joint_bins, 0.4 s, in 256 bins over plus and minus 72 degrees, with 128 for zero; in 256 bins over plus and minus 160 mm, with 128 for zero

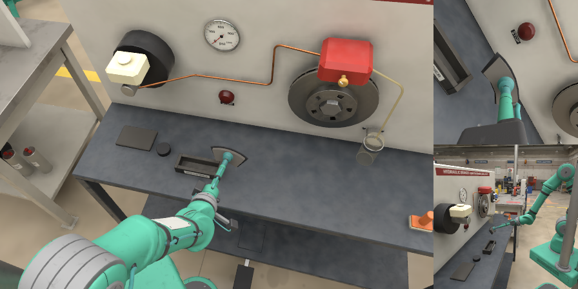R joints -32 -21 47 129 -2 -48 -53, 478 326 926, 68 63 -39, 48 4 88, 0. Torso joints 473. Camera 242 -151 1799, 22 51 -83, 86 -50 -8

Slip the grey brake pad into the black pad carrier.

98 127 147 122 173 101 109 0 128
